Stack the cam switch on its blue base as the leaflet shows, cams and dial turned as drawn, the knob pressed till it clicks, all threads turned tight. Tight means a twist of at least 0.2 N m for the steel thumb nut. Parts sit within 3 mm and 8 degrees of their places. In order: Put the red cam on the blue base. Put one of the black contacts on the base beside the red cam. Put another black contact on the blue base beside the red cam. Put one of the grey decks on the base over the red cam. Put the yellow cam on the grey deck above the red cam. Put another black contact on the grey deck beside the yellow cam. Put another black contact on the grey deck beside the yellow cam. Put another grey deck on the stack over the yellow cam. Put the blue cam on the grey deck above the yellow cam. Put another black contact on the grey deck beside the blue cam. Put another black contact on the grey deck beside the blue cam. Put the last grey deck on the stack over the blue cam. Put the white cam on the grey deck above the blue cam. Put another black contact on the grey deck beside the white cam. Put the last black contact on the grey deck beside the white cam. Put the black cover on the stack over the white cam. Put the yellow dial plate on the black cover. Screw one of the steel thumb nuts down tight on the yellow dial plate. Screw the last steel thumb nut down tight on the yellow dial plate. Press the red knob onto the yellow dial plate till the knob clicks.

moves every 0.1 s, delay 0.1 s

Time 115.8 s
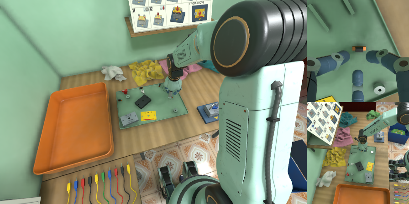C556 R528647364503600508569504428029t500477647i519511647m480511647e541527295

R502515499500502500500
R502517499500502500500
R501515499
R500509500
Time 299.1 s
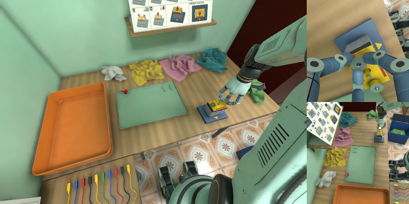C556 R596629340503600500431502428019t500483646i516509646m485509646e562516278

R500502500500526500500
R501500501500544500500
R501501501500552500500i492498497m505495498
R500501500500555500500
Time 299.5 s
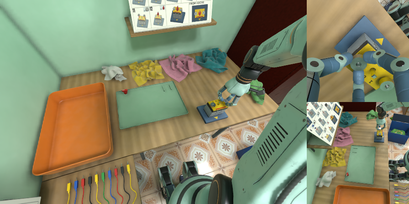C556 R596630340503600499409502458019t500483646i517508646m485510646e562516279

R500500500500555500500
R500500500500555500500
R500500500500555500500
R500500501500555501500
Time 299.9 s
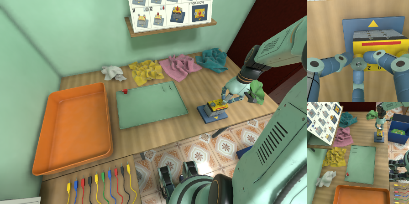C556 R596630340501600498408501539019t500483646i517508646m485509646e563517280

R500501501500555501500
R500501500499554500500
R500500500499555500500i491499497m504496498
R500500501500556500500
